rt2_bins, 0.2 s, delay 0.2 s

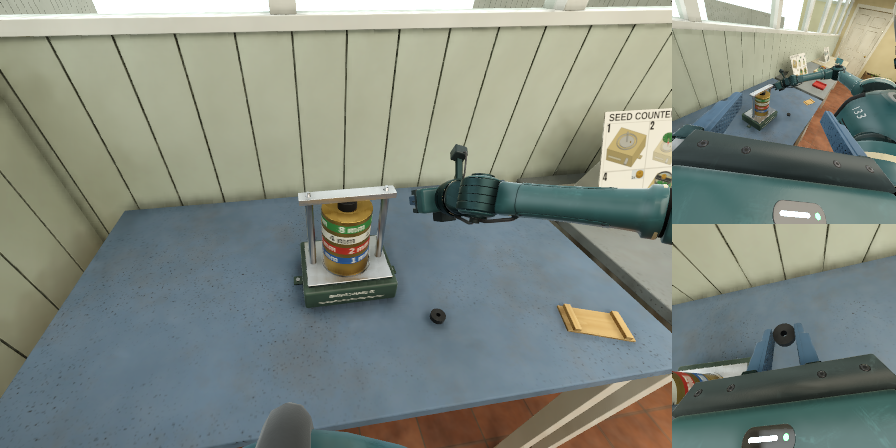R 638 -284 152, 81 5 -59, 6 -100 -1, 29. L 239 271 491, 50 -85 -16, -86 -50 -3, 110. Base. Head -8 40. Camera 114 -12 547, 76 -11 -64, -14 -99 0

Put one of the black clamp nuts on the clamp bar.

0 101 141 153 128 127 145 220 128 128 128 128 128 128 0 128 128 128 128 128
